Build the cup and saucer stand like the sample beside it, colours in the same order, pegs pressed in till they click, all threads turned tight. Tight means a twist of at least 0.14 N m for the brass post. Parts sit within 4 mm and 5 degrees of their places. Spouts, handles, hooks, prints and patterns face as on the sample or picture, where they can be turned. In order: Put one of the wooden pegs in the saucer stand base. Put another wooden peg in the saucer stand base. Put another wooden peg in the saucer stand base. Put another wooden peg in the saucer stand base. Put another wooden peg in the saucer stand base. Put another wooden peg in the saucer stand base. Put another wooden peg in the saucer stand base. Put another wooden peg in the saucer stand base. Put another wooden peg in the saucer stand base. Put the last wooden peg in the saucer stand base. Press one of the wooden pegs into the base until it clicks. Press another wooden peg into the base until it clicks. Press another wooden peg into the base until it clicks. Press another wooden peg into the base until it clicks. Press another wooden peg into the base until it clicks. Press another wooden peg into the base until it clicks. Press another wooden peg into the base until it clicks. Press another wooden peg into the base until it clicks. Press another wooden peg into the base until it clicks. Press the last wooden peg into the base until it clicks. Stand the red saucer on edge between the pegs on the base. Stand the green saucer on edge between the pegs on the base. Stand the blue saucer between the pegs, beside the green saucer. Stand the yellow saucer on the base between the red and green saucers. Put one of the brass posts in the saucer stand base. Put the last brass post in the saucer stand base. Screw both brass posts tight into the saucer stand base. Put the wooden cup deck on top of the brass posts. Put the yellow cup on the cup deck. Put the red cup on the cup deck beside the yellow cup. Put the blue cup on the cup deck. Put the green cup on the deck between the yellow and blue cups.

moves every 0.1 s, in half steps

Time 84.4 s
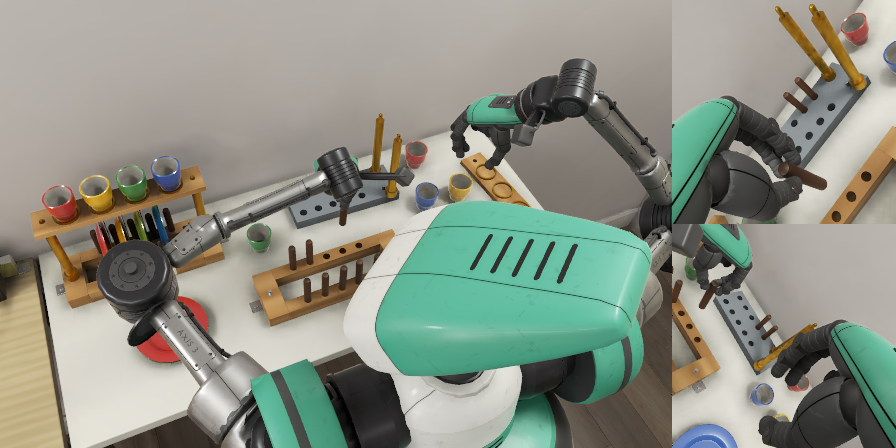C553 R562698433500600500421500562035t515522624i524572625m507572625r490540566l478539559e643706407 L507731436498600502500502400005t515464624i524442625m506445625r490457556l478458551e437688363

L497504498
L485528491498506499500
L469554484498512499500e468528470
L463566482498514499500e464532465
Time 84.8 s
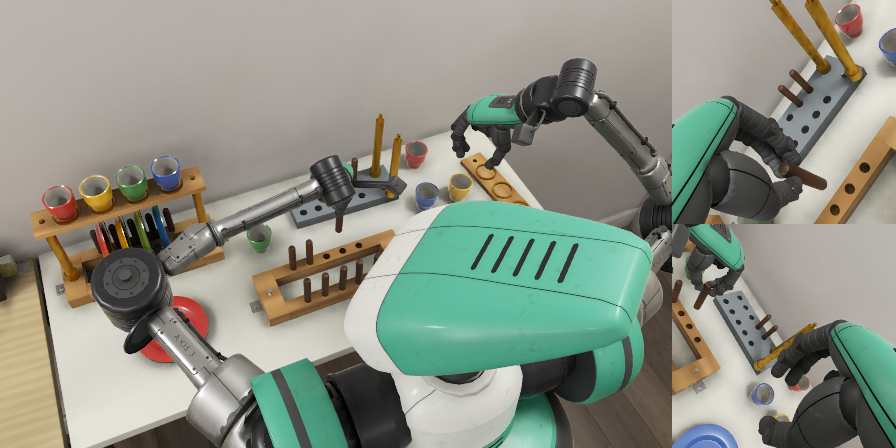C553 R562698433500600500421500562035t515522624i524572625m507572625r490540566l478539559e643706407 L505735435498600501497501400005t515464624i524442625m506445625r490457556l478458551e434691360

Re502496497 L467562484498512496500e470528467
L479552489497510498500
L489538494
L497524498500504500500i499507498m500503499
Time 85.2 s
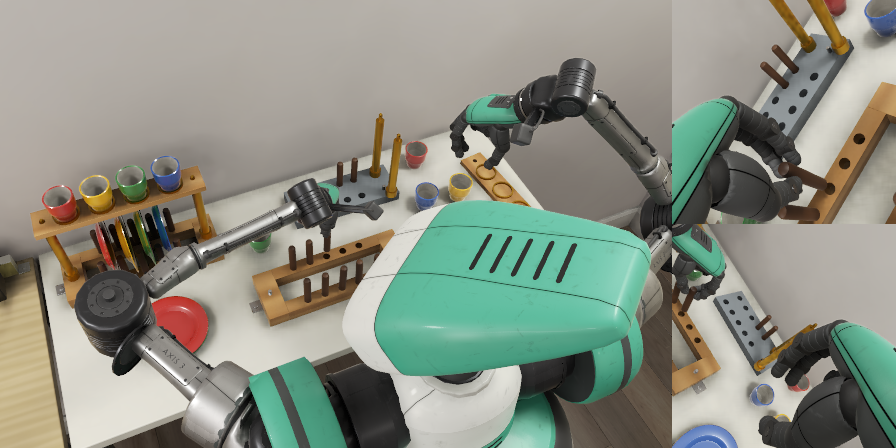C553 R562698433500600500422500562035t515522624i524572625m507572625r490540566l478539559e643706406 L499748432500600500489500401005t515464624i524442625m506445625r490457556l478458551e429696355

hold
hold
hold
L501506498t500495498i498505498m500502499
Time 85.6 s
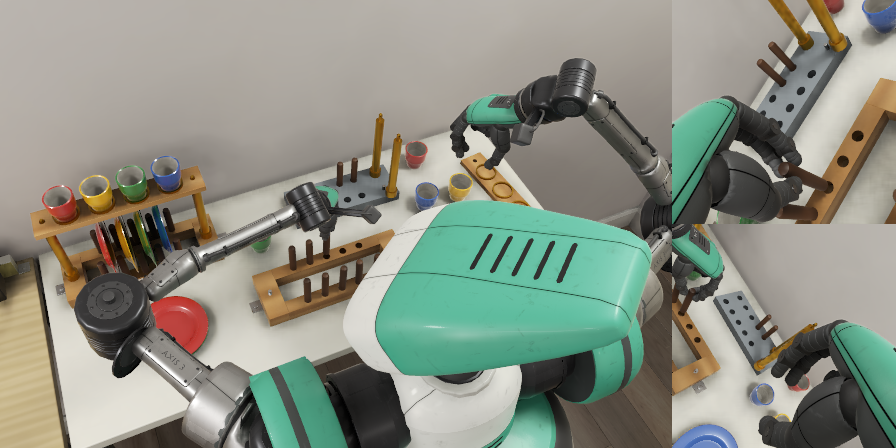C553 R562698433500600500422500562035t515522624i524572625m507572625r490540566l478539559e643706406 L499749433500600500488500401005t515464624i524442625m506445625r490457556l478458551e429697355

L501514496
L501518496r500500501
L498514499t501493499
L500514500
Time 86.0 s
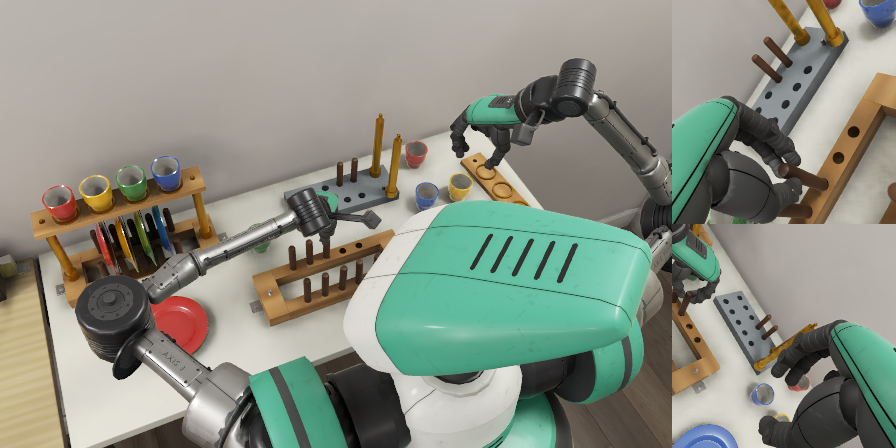C553 R562698433500600500422500562035t515522624i524572625m507572625r490540566l478539559e643706406 L499752432500600500488500401006t514465624i523443625m506445625r490457557l478458551e429699354

L498514499
L500516497
L498518499
L500514500t501491497r500500499
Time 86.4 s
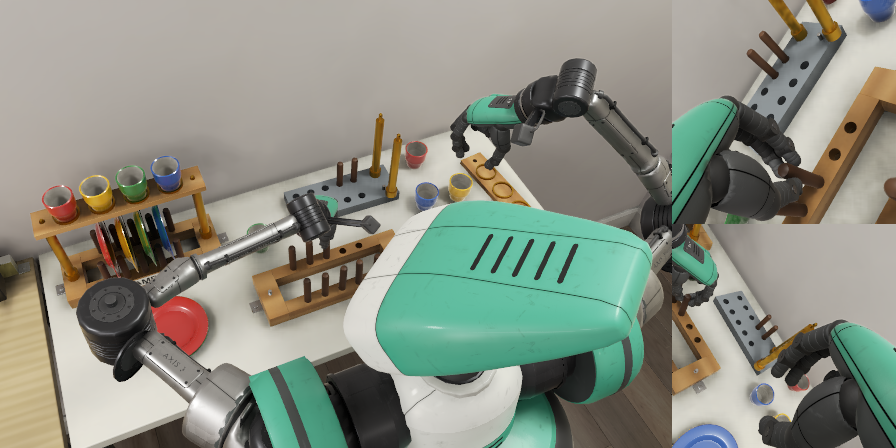C553 R562698433500600500422500562035t515522624i524572625m507572625r490540566l478539559e643706406 L499755432500600500488500401006t514465625i523442625m506445625r490457557l478458551e429700354

Lt501490497i499506498m500503499
hold
hold
Lt501495499i499503499m500501500
L500500500t500501500i499500500m499500500
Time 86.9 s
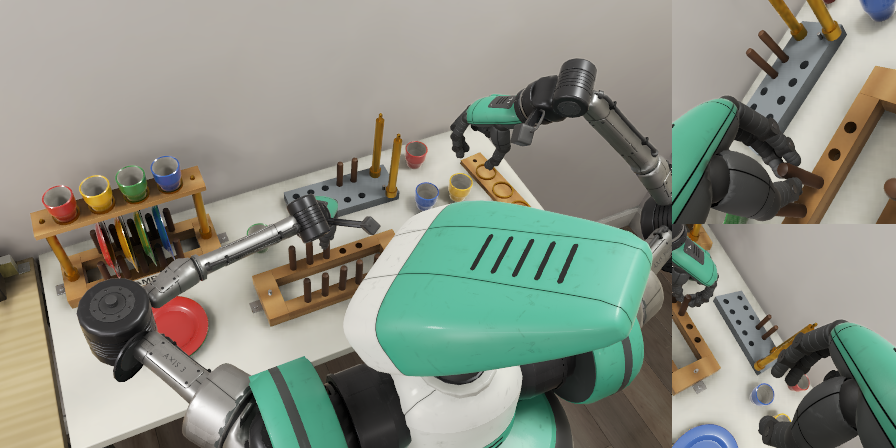C553 R562698433500600500422500562035t515522624i524572625m507572625r490540566l478539559e643706406 L499755432500600501488501401006t514465625i523442625m506445625r490457556l478458551e429700354

L500492500i500499500m500499500
L500480500t500501500i500498500m500498500
L500460500t500502500i500498500m501497500
L501444506t500502500i500497500m500497500e503470502
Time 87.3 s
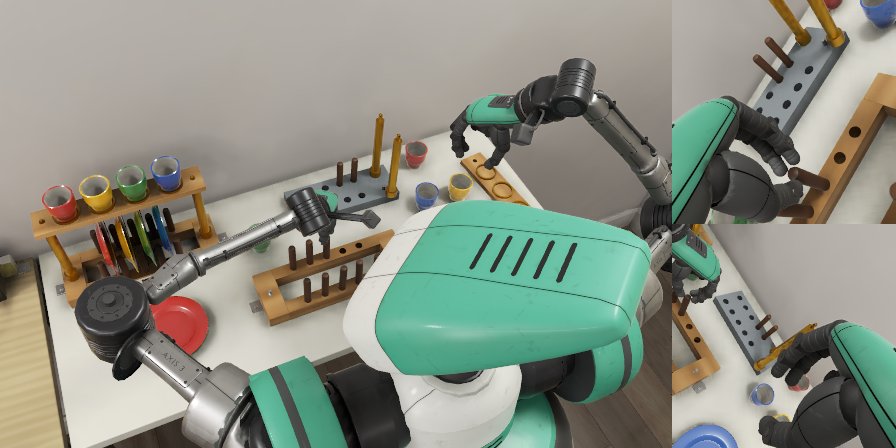C553 R562698433500600500422500562035t515522624i524572625m507572625r490540566l478539559e643706406 L499750432500600500488500401011t514467625i523440625m506442625r490457556l478458551e429699354

L506444535t501508500i500492500m500490500r500501504l500501503
L511452571t501506500i500494500
L514472599r500502507l501502506
L516490611l500501503
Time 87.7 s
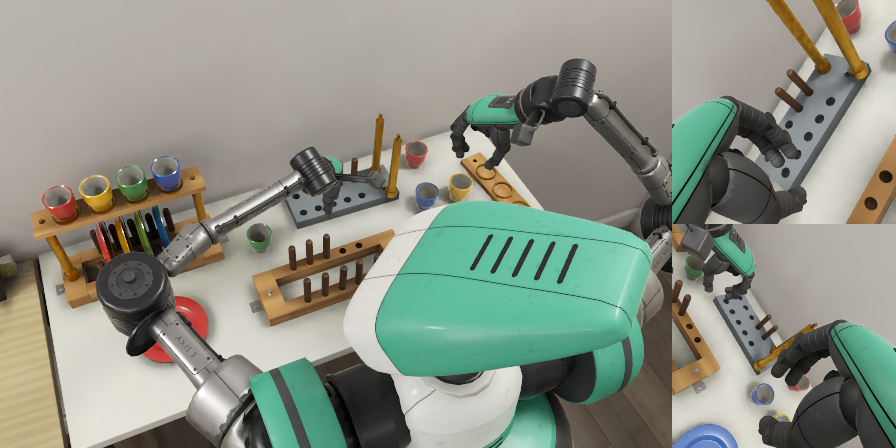C553 R562698433500600500422500562035t515522624i524572625m507572625r490540566l478539559e643706406 L501742448500600500488499401025t515473625i523433625m506433625r490459562l479460556e435695362

L516502613i501499500r500500503l500500503e568502562
L515506612r500500502l500500502e575504560
L514512609r500500502e582512558
L515522605e588520553
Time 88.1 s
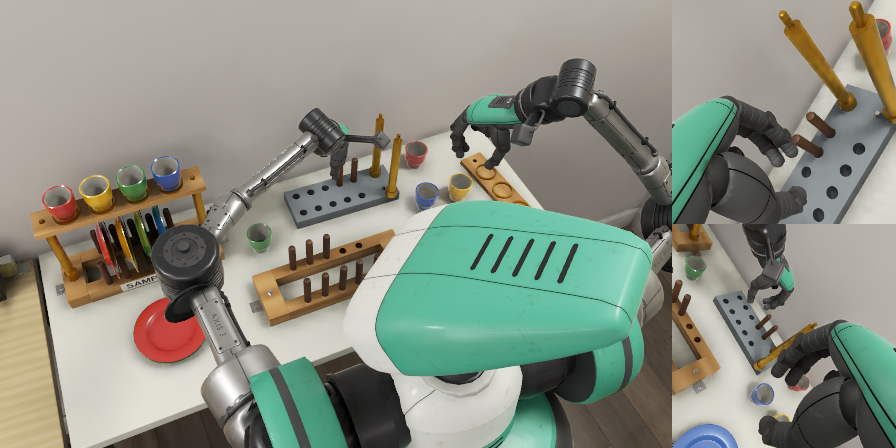C553 R562698433500600500422500562035t515522624i524572625m507572625r490540566l478539559e644706406 L504743468500600499488499401026t515473625i524433625m506433625r490459565l478460558e451696375

L511538587r500501501l501500501
L508546562
L502534530l500501501
L500512510l500501501
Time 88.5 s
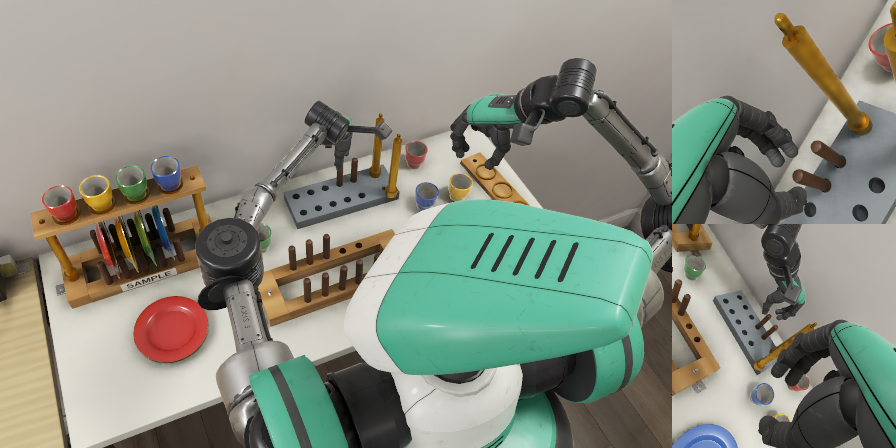C553 R562698434500600500422500562035t515522624i524572625m507572625r490540566l478539559e644706406 L506751481500600499488499401026t515473625i524433625m506433625r490460566l479460559e464701381

hold
hold
L500518497t500496500i500502500m500503500
L500532497t500494500i500505500m500505500
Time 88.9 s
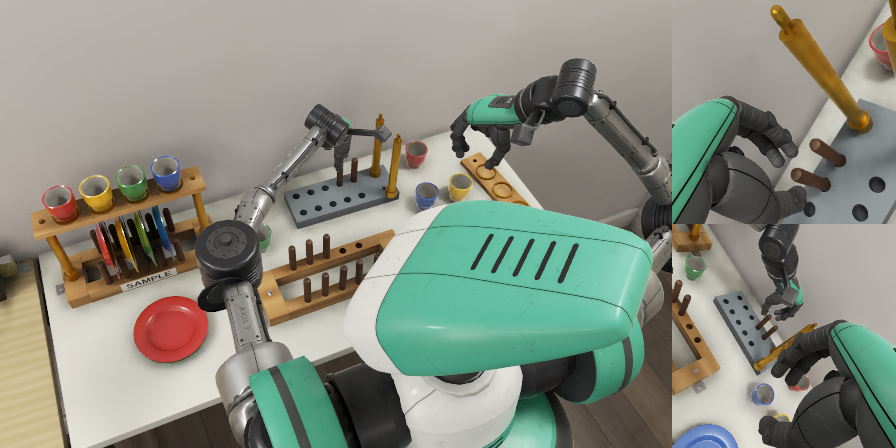C553 R562698433500600500422500562035t515522624i524572625m507572625r490540566l478539559e644706406 L505753481499600500488500401022t515472625i524434625m506434625r490460566l479461560e464701381

L500536497m500505500
L500528497t500495500i500505500m500505500
Lt500495500i500505500m500505500
L500504500t500495500i500505500m500505500
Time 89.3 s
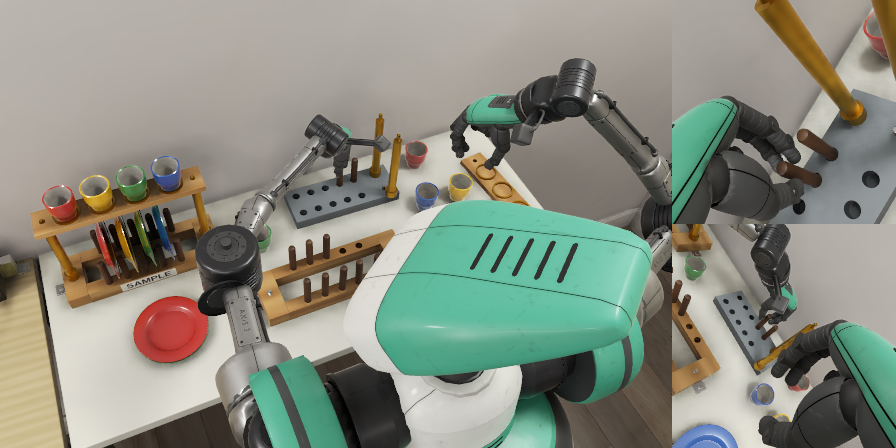C553 R562698433500600500422500562035t515522624i524572625m507572625r490540566l478539559e644706406 L505758481499600500488500401010t515465625i524440625m506441625r490460566l479461560e464704381

Lt500495500i500505500m500505500
Lt500499500m500506500
Lt500495498i499502499m500502499
L500498500t501490496i499503498m500502497r500499498l500499498
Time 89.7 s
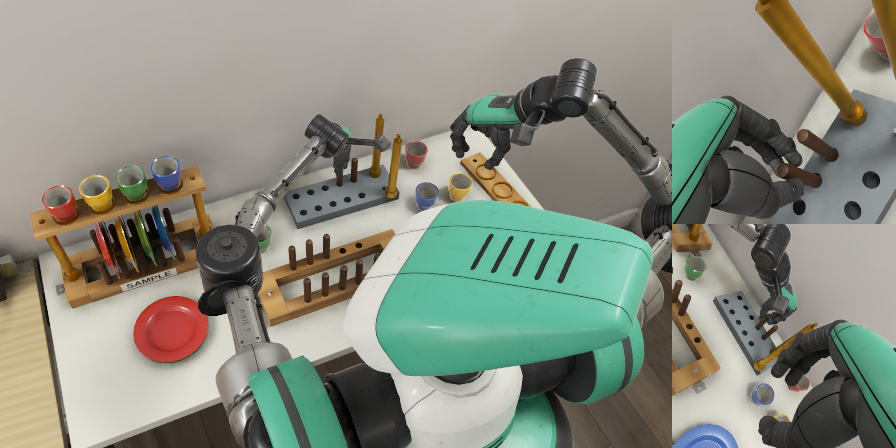C553 R562698433500600500422500562035t515522624i524572625m507572625r490540566l478539559e644706406 L505758481499600500488500401007t515465625i524442625m506443626r490460566l479461560e464704381

L500490500t501488496r500500497l501500497
L500478500t501490497i499504499m500504498r500500497l501500497
L500466500r500500497l501499497
L499456494r500500497l501500497
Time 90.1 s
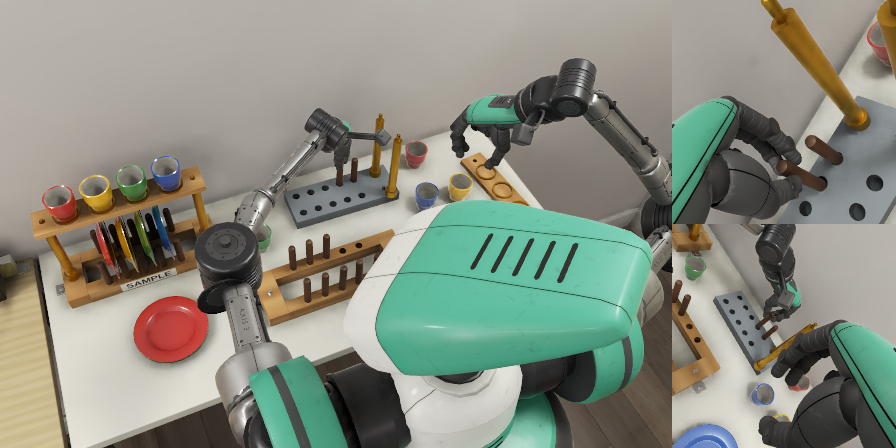C553 R562698433500600500422500562035t515522624i524572625m507572625r490540566l478539559e644706406 L505753481500600500488500401006t515463624i524441626m507442625r490460562l479460556e464703381

L502450468i499505498m499505498r500500497l500500498e465468486
L501452440r500500497l500500498e441464475
L501464417t501490497i499505498l500500498
L502478406r500499498l500499498
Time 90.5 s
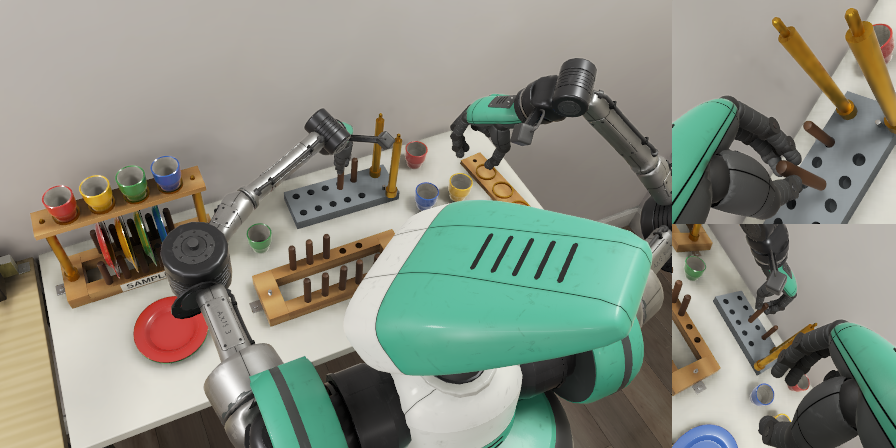C553 R562698433500600500422500562035t515522624i524572625m507572625r490540566l478539559e644706406 L506745471499600501488501401005t515463624i524442625m506443625r491460559l479460553e454697377

L504490400r499499498
L504496400e442488458
L503502401e449488458
L503506404t501491497i498506498r500499499l500499499
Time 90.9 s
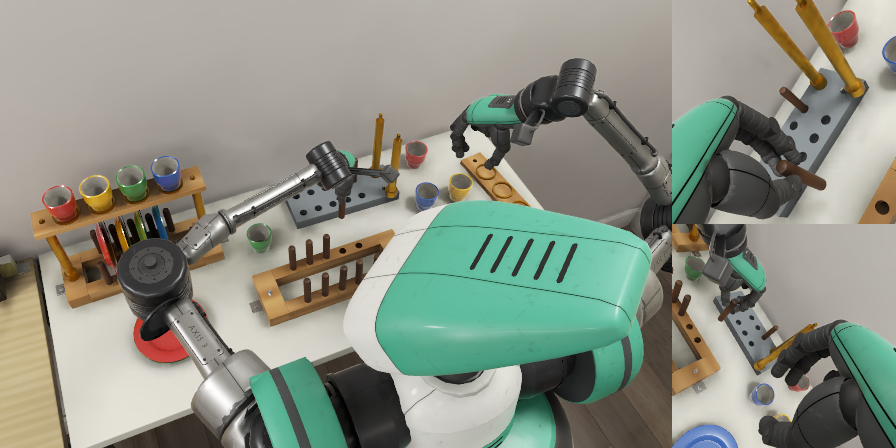C553 R562698433500600500422500562035t515522624i524572625m507572625r490540566l478539559e643706406 L507744448500600501488501401005t515462624i524441625m506443625r490459557l479459552e441694367

L503514417
L503522434
L502528458r500498499
L501528478
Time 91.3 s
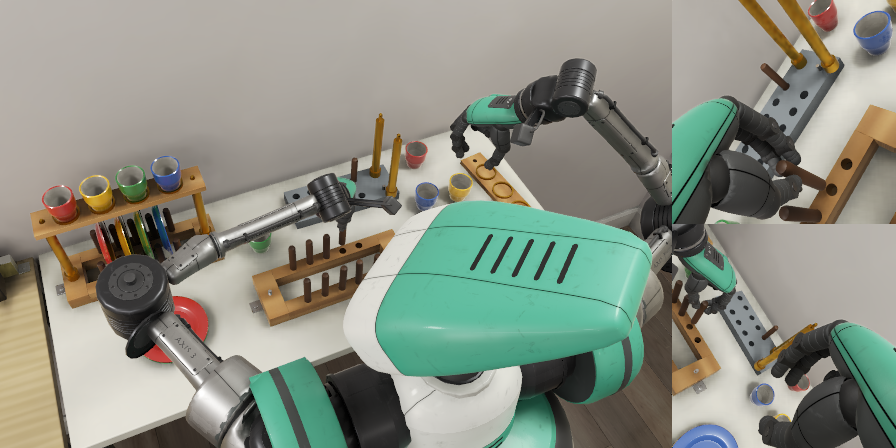C553 R562698433500600500422500562035t515522624i524572625m507572625r490540566l478539559e644706406 L507748436500600501488501401005t515462624i524441625m506443625r490457556l478459551e435696362

L502520491
hold
hold
hold
L500506500
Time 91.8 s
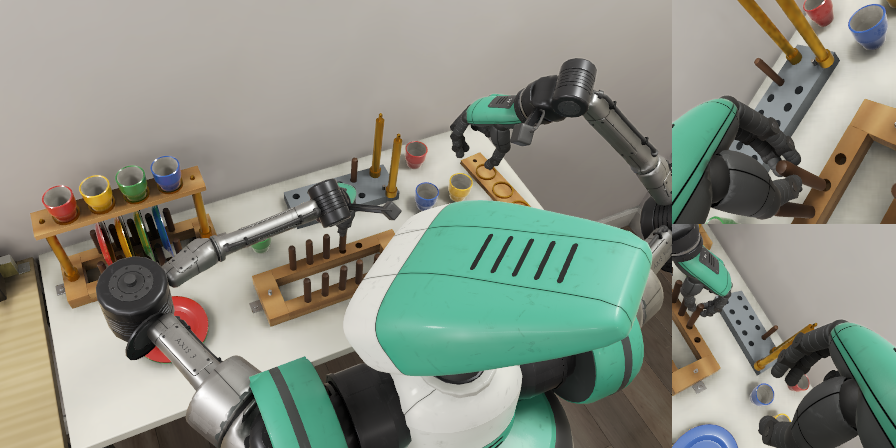C553 R562698433500600500422500562035t515522624i524572625m507572625r490540566l478539559e643706406 L507750435500600500488500401005t515462624i524441625m506443625r490457556l478459551e434697361

L502512501
L503516500
L501514498
L500512497
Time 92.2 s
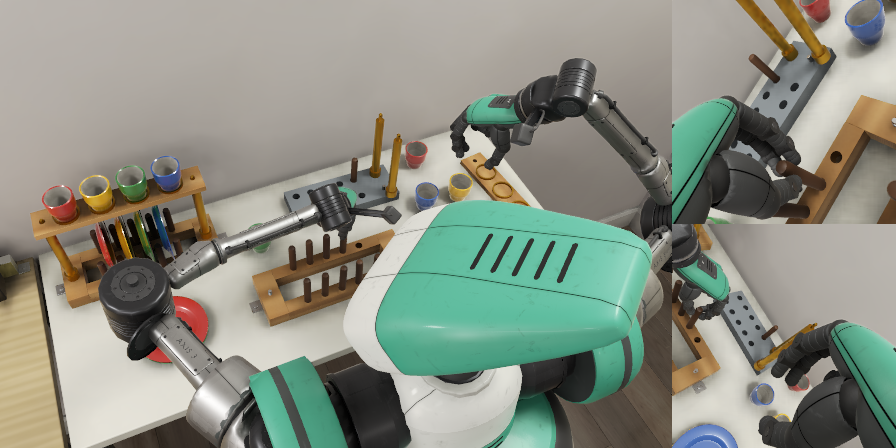C553 R562698433500600500422500562035t515522624i524572625m507572625r490540566l478539559e643706406 L508753435500600500488500401005t515462624i524441625m506443625r490457556l478459551e435699362

L497512498
L498516499t500491497e500500500
L500520497
L500516497
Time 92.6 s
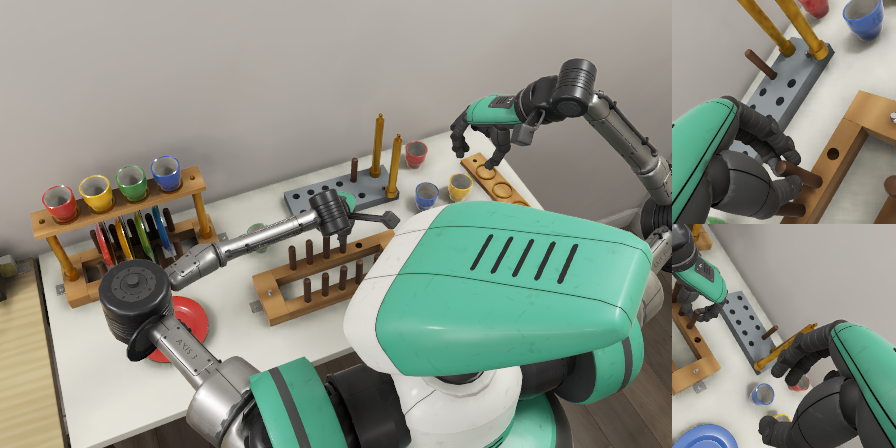C553 R562698433500600500422500562035t515522624i524572625m507572625r490540566l478539559e643706406 L507756435500600501488501401005t515462624i524441625m506443625r490457556l478459551e434699361

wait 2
L500506500t500496499i500503499m500502499
L500502500t501500500i500501500m500501500
L500494500t500501500i500499500m500499500
L500482500t500501500i500498500m500498500
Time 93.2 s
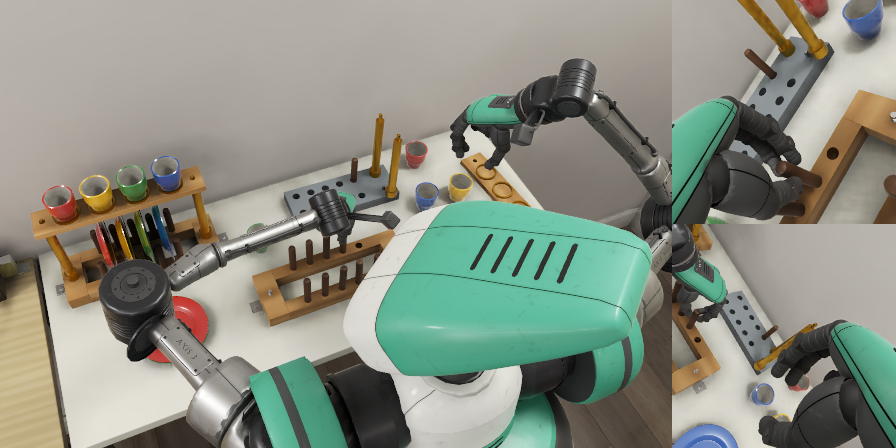C553 R562698433500600500422500562035t515522624i524572625m507572625r490540566l478539559e643706406 L507756435500600500488500401007t515464624i524441625m506443625r490457556l478459551e434699361

L500460500t500502500i500497500m500497500
L501444506t500502500i500497500m500497500
L506442535t500508500i500493500m500492500r500502504l500501501
L509452570i500495500r500501503l501502505
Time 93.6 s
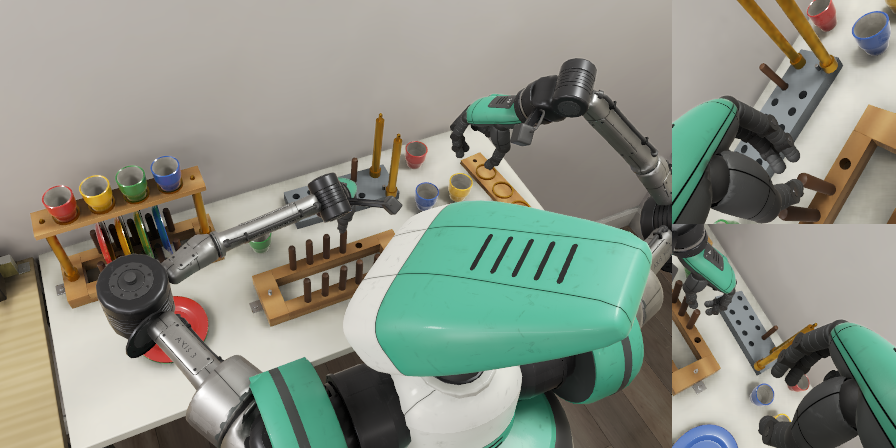C553 R562698433500600500422500562035t515522624i524572625m507572625r490540566l478539559e643706406 L508746438500600500488500401015t515468625i524436625m506438625r490457557l478459551e436695363

L513470598r500502507l500501504e552486547
L514488609r500500504l500501503e564496554
L513500611t500501500r500500504l500500502e569502551
L514506609m501499500r500500502
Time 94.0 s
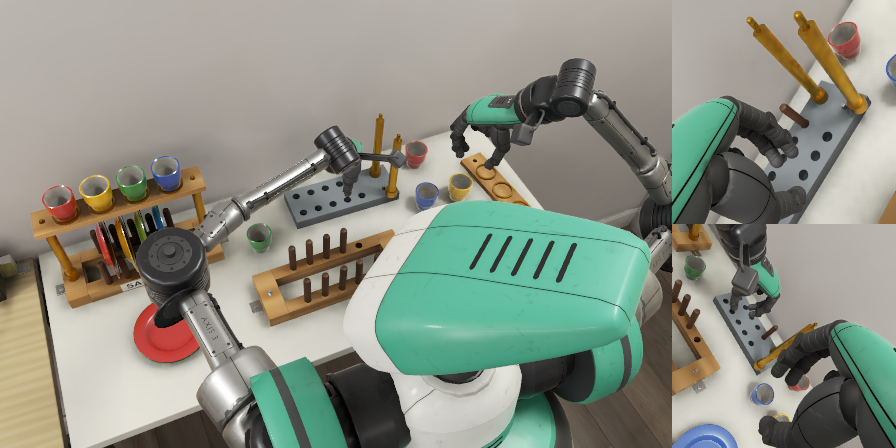C553 R562698434500600500422500562035t515522624i524572625m507572625r490540566l478539559e643706406 L510742459500600499488499401025t515473624i524433625m506433625r490459563l478461556e448694373

L514512609r500500502l500500502
L515522605
L511536587r500501501l500500502
L506546560r500501501
